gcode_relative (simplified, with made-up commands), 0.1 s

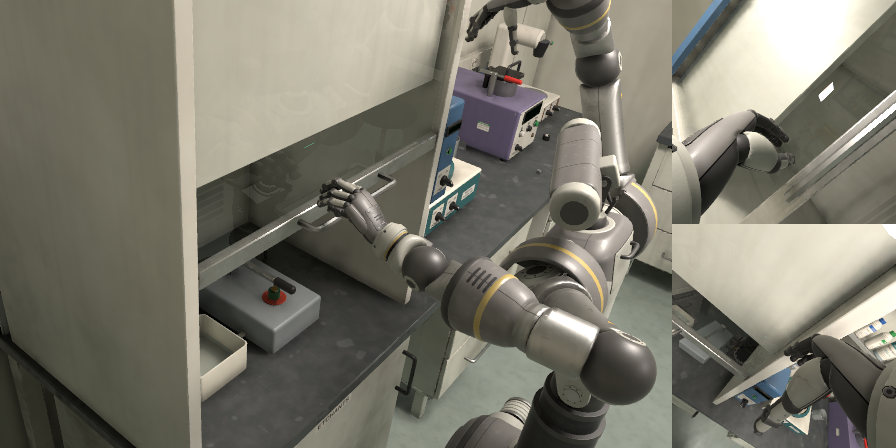R 431 -34 736, 0 0 -100, 100 0 0, 81, tips 13 -10 103, 18 89 104, 3 90 105, -11 90 102, -24 88 86. L 467 410 526, 92 0 -39, -39 4 -92, 19, tips 13 -36 104, 17 -68 105, 4 -69 105, -11 -54 103, -25 -56 93. Camera -70 1201 1111, 46 -70 -54, -79 -60 10

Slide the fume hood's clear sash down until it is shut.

T2 G91 G1 X3.6 Y-2.7 Z-6.6 A-0.4 B0.7 C-0.3 S14.4
T2 M100 (middle) 0.0 1.6 0.1
T2 M100 (ring) 0.2 3.7 0.3
T2 M100 (little) -0.5 2.5 0.2
